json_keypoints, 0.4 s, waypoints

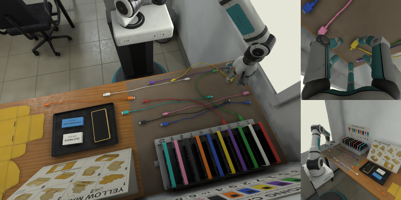R 468 494 877, -4 11 -99, -100 0 4, 73, tips 0 -45 147, 42 -14 147, 26 36 146, -26 36 146, -43 -14 146. Base. Camera 808 -36 1599, -38 6 -92, 20 98 -2
{"arm": {"points": [472.6, 481.0, 996.0, 514.3, 494.5, 875.1, 421.4, 494.4, 878.7], "thumb": [0.0, -44.6, 146.7], "index": [42.5, -13.9, 146.5], "middle": [26.0, 36.0, 146.4], "ring": [-25.9, 36.1, 146.3], "little": [-42.8, -13.6, 146.3]}, "base": [0.0, 0.0, 0.000]}

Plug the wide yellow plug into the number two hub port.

{"arm": {"points": [460.1, 490.5, 967.1, 501.9, 506.6, 846.4, 408.8, 503.5, 849.7], "thumb": [0.0, -44.5, 146.7], "index": [42.4, -14.3, 146.3], "middle": [26.3, 36.7, 146.3], "ring": [-25.8, 36.6, 146.2], "little": [-42.9, -13.7, 146.3]}, "base": [-0.2, 0.0, 0.000]}
